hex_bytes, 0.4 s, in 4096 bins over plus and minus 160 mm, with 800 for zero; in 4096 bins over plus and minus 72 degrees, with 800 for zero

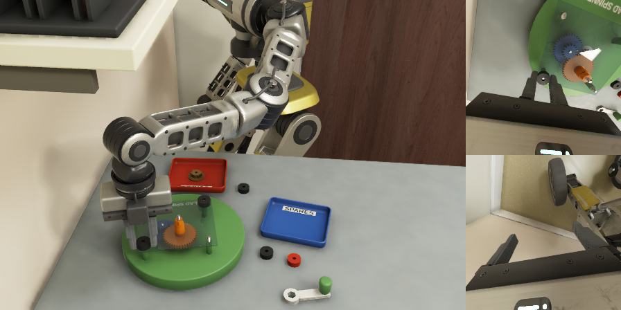R -88 1073 1535, 0 100 0, 45 0 -89, 110. L -155 617 613, 0 100 0, 98 0 19, 24. Base. Camera 1532, 0 58 82, 100 0 0

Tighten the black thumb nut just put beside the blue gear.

8008008008008008000008048038037FF7FFD99FFA800800800
